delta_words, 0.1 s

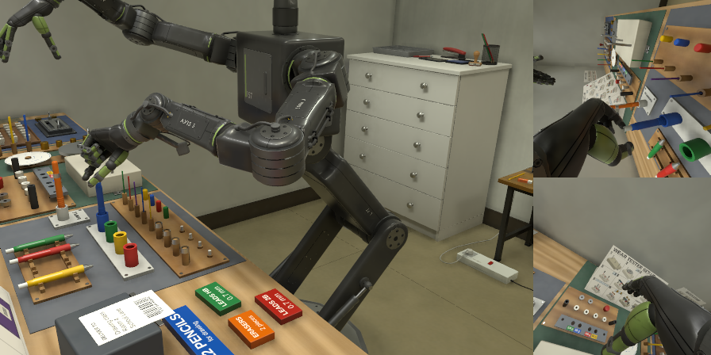R -579 150 1232, 0 100 0, -90 0 -44, 96, tips 15 -12 123, 21 106 124, 4 106 125, -13 107 122, -28 104 102. L -378 375 980, -59 70 -40, 57 1 -82, 15, tips 16 -25 124, 15 -66 126, 6 -44 70, -10 -41 62, -22 -40 57. Base. Camera 505, 0 36 93, 100 0 0

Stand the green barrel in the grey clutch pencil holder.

R right 0 L left 34 down 19 near 28 tipaway 4 tipright 5 close 1t499499500i500499500m500500502r500500502l501501502 B500500500
